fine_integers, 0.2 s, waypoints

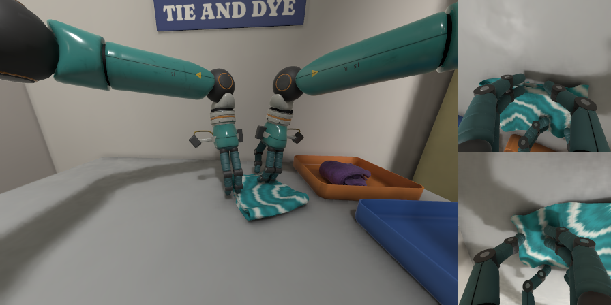R 602 -41 25, 10 20 -97, -94 -31 -16, 30, tips 0 -24 146, 12 23 147, -12 23 147. L 529 39 22, -18 -13 -98, 94 26 -21, 30, tips 0 24 145, 12 -23 147, -12 -23 147. Base. Head 6 17. Camera 195 9 208, 95 10 -29, 10 -99 0
60171,-4067,2468,-23738,16978,470,2968,0,-2382,14606,1151,2294,14681,-1152,2297,14681,52853,3936,2169,-18405,-24499,3305,2952,0,2373,14510,1151,-2281,14660,-1151,-2297,14671,0,0,0,1018,2980

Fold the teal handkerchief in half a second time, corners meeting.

60215,-4030,2461,-23883,17020,581,2990,0,-2367,14531,1152,2301,14633,-1151,2303,14633,52819,3934,2008,-18407,-24540,3355,2980,0,2451,14542,1152,-2298,14668,-1151,-2260,14688,-53,-18,0,1018,2980
